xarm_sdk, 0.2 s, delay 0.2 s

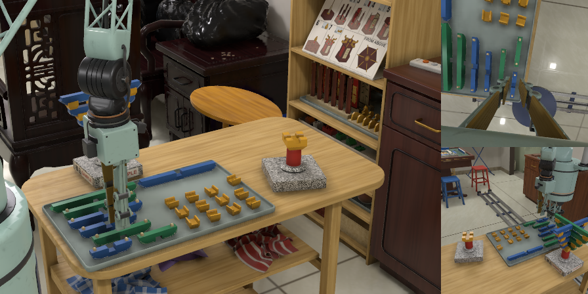R 412 284 102, 2 0 -100, 1 -100 0, 28. Base. Camera -79 -1015 923, 46 78 -43, 86 -51 -1
arm.set_servo_cartesian([412.0, 283.8, 101.6, -180.0, -0.9, 0.5])
arm.set_gripper_position(137)
base.move(0.0, 0.0, 0.0)

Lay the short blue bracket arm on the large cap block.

arm.set_servo_cartesian([388.0, 279.6, 74.0, -180.1, -0.2, -0.5])
